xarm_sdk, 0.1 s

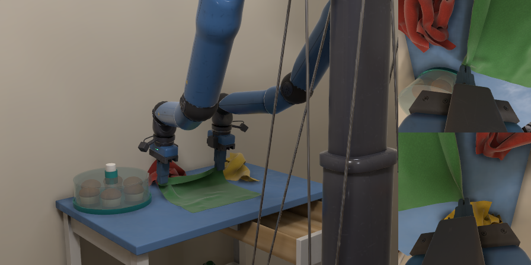R 611 -141 875, 13 -1 -99, 99 5 13, 2. L 598 96 875, 15 0 -99, -99 -5 -15, 2. Base. Camera -984 1012 1401, 81 -55 -20, -56 -83 -3
right.set_servo_cartesian([611.3, -141.1, 874.9, 172.6, 0.8, 93.0])
right.set_gripper_position(19)
left.set_servo_cartesian([598.3, 95.8, 875.1, -171.6, -0.6, -87.2])
left.set_gripper_position(16)
base.move(0.0, 0.0, 0.0)

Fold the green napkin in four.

right.set_servo_cartesian([600.4, -141.0, 885.6, 173.7, 0.6, 93.0])
right.set_gripper_position(0)
left.set_servo_cartesian([589.4, 96.5, 886.7, -173.2, -0.4, -87.7])
left.set_gripper_position(29)
base.move(0.1, 0.0, 0.0)
